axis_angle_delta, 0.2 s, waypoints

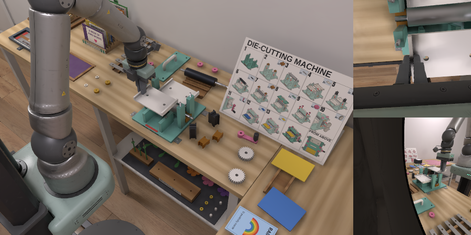R 424 60 143, -1 0 -100, 1 -100 0, 5. Camera -168 -634 981, 50 45 -74, 63 -78 -5

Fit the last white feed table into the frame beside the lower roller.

position: 0.0 0.0 -3.0; rotation: -0.43 -0.73 -0.53 0.5; gripper: 0.0
